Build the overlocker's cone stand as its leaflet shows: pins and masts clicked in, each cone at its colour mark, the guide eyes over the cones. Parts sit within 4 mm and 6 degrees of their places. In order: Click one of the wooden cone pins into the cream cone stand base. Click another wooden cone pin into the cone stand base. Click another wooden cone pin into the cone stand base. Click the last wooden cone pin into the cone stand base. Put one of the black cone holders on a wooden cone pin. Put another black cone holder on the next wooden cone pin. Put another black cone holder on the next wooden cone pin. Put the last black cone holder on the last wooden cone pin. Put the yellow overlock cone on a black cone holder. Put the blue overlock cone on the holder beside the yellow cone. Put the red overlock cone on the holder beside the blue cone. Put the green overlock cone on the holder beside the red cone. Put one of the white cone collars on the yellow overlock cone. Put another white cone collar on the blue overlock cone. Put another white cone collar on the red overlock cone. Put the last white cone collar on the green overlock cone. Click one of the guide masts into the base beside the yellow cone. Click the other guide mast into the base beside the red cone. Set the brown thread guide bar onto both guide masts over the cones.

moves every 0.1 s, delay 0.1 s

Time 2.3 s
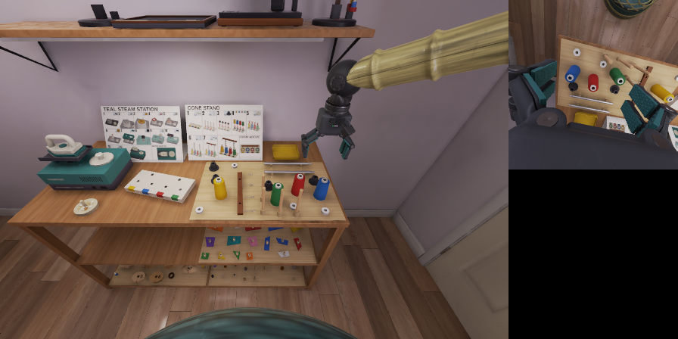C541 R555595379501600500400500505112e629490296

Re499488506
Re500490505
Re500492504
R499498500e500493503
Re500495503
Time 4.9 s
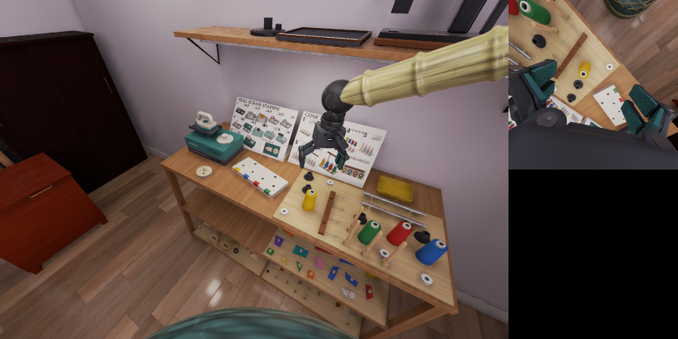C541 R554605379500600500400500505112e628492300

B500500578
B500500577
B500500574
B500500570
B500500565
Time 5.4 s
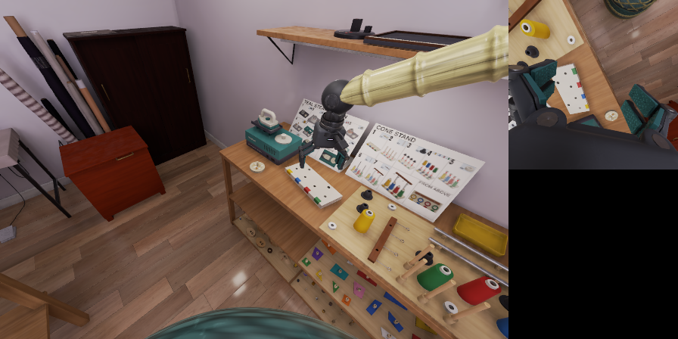C541 R554605379501600500400500505112e629492300

B500500560
B500500554
B500500547
B500500540
R501499499 B500500532
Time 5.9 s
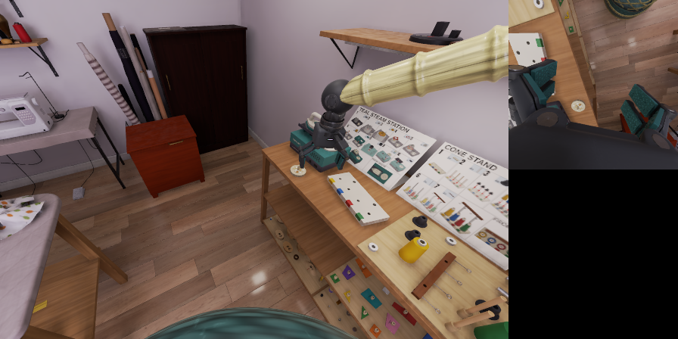C541 R554605379501600500400501505112e629492300

B500500524
B500500516
R501500499 B500500508
B504500502
B514500500
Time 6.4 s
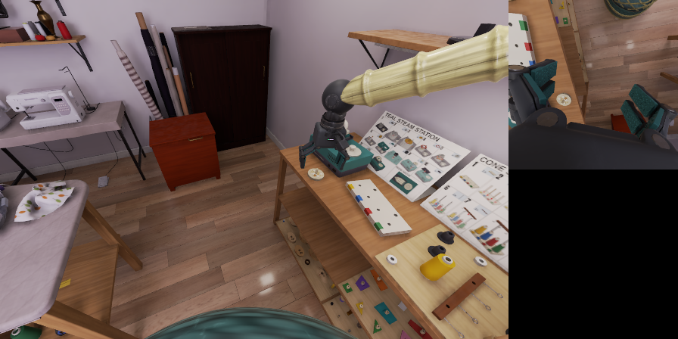C541 R555605379501600501400501505112e629492300

B526500499
B537500499
B546500499
B553500499
B558500499
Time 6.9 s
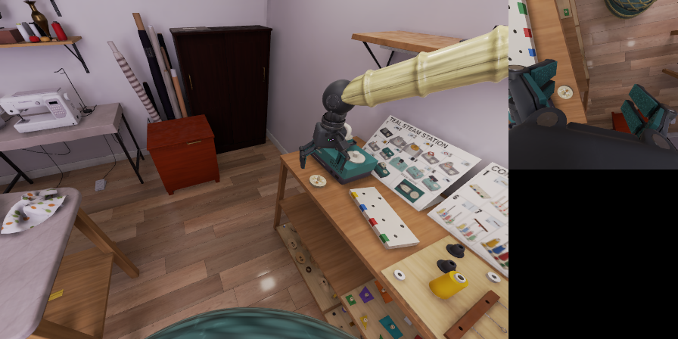C541 R555605379500600501400500505112e629492300

B559500499
B558500500
B554500500
B546500500
B537500500
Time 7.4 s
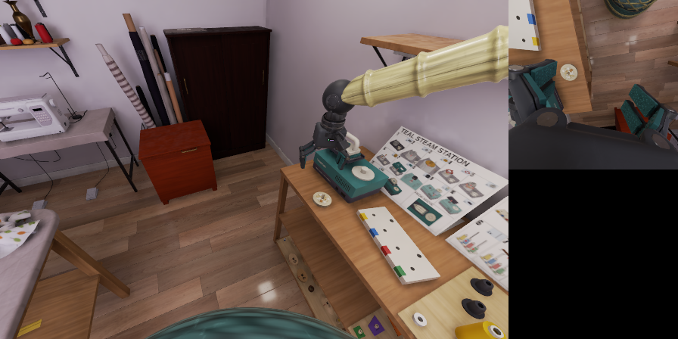C541 R555605379500600500400500505112e629492299

B526500500
B513500500
B504500498
B500500492
B499500483
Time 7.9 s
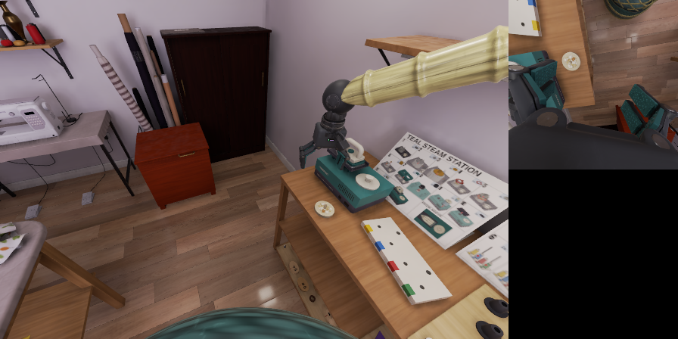C541 R555605379500600500400500505112e629493300

B500500474
R502500500 B500500466
B499500458
R500499498 B499500451
B500500445
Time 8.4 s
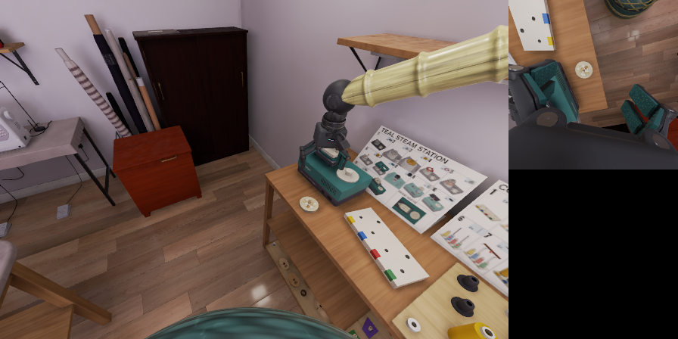C541 R555605379501600500400500505112e629492299

R500500500 B500500439
B500500433
R500499499500501500500 B500500429
R500499498 B500500425
B500500422
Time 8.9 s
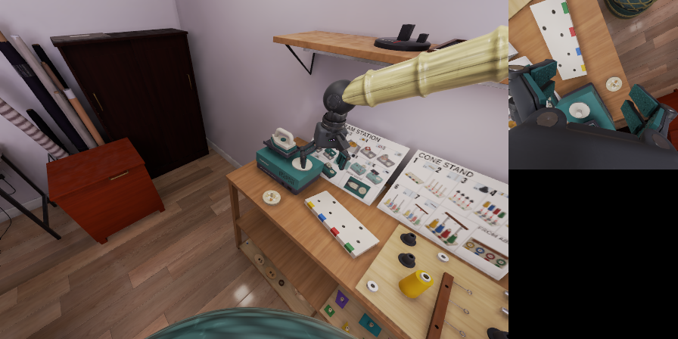C541 R555605379500600500400500506112e629492300

B500500421
B500500420
B500500419
B500500420
B500500423
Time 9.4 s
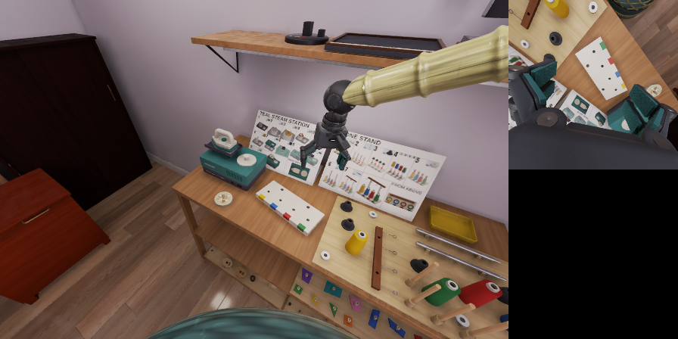C541 R555605379500600500400500506112e629492299

B500500425
B500500429
B500500433
B500500438
B500500444
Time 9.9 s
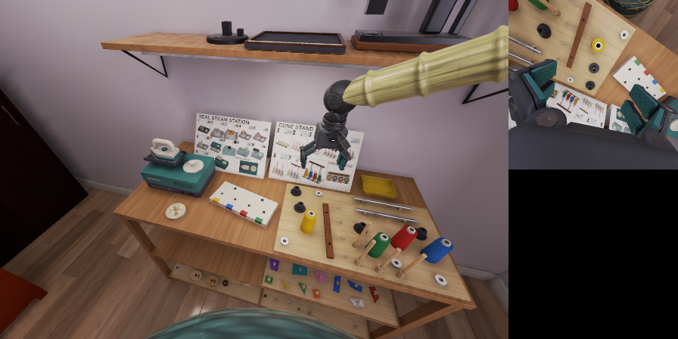C541 R555605379500600501400500506112e629492299

B500500451
R498500501 B500500458
B500500465
B500500474
B500500482
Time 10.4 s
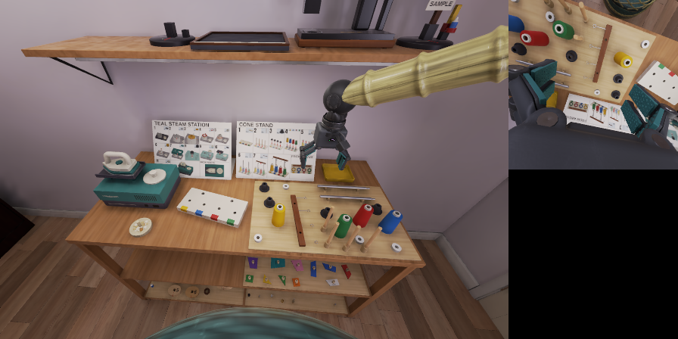C541 R555605379500600501400500506112e629492300

R498500501500499499500 B500500490
hold
R498500500
hold
hold
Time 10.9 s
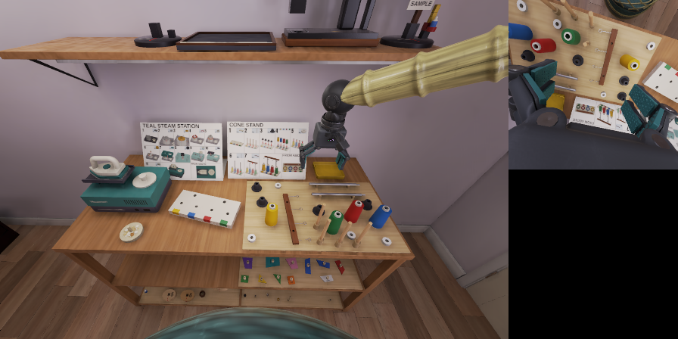C541 R555605379501600501400501505112e629492300

hold
R504497495500500500483
R509496489500500500460
R517508481500500500460
R522524477500500501460e522511487
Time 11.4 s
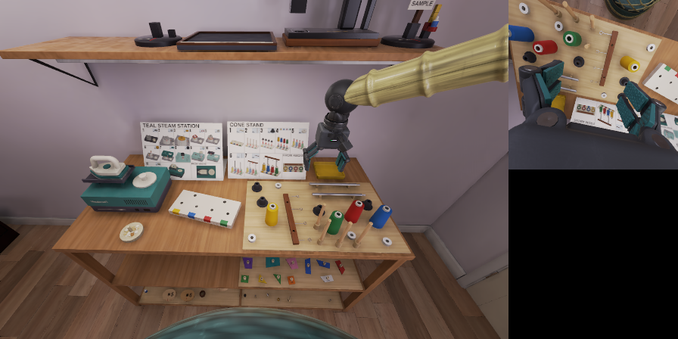C541 R557604377501600501400501505086e631492297

R520536479499500501464e520515494
R515539485e512514502
R507531492e505511507
R502521496
R501511498
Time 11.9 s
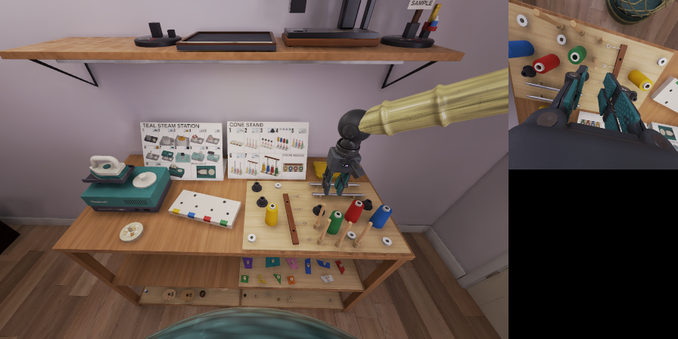C541 R566621368500600500400500505031e638498295

hold
hold
hold
hold
R498499500
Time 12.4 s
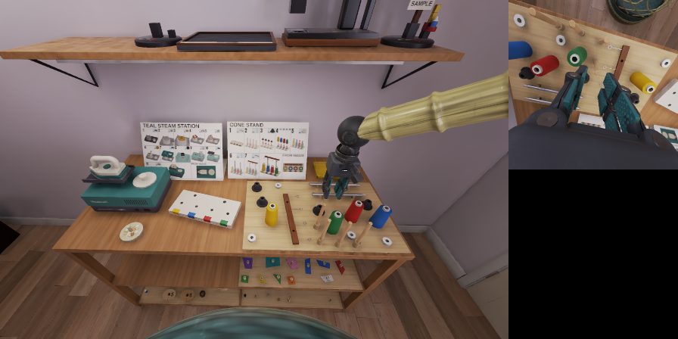C541 R566624367500600500400500505031e638499297

R498504500
R497513500
R496523500e495508514
R495530500e494511519
R496532500e493511520
